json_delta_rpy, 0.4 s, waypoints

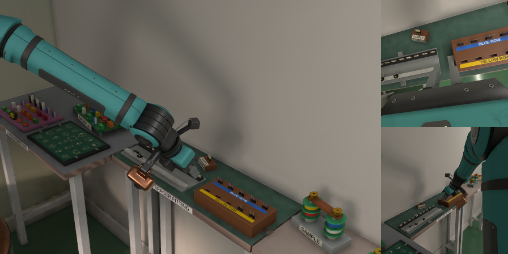R 877 38 79, 38 42 -82, 74 -67 0, 22. Base. Camera 959 -1019 764, -7 88 -46, 100 8 1

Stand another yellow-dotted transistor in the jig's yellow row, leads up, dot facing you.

{"arm": {"position": {"x": -79.9, "y": 92.4, "z": -4.7}, "rotation": {"roll": -22.3, "pitch": 18.7, "yaw": -3.6}}}
